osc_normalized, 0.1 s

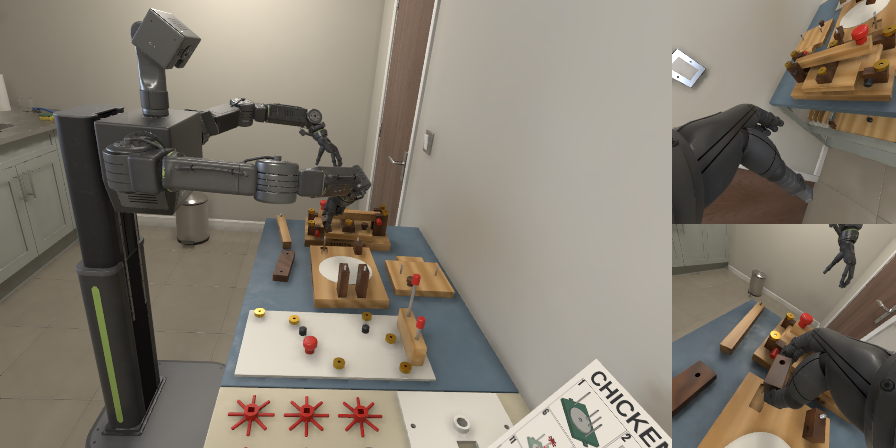R 520 72 992, -26 -2 -97, -6 100 0, 39, tips 13 11 104, 20 62 105, 5 62 105, -8 36 47, -18 35 43. L 532 533 1044, 0 0 -100, -82 57 0, 81, tips 13 10 103, 18 -89 104, 3 -90 105, -11 -90 102, -24 -88 86. Base. Camera 442 -1014 1469, 9 91 -41, 99 -6 10

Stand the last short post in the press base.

[-0.002, 0.000, -0.021, 0.000, 0.000, 0.000, 0.40, 0.000, 0.000, 0.000, 0.000, 0.000, 0.000, 0.000, 0.000, 0.000, 0.000, 0.000, 0.000, 0.000, 0.000, 0.000, 0.000, 0.000, 0.000, 0.000, 0.000, 0.000, -1.00, 0.000, 0.000, 0.000, 0.000, 0.000, 0.000, 0.000, 0.000, 0.000, 0.000, 0.000, 0.000, 0.000, 0.000, 0.000, 0.000, 0.000, 0.000]
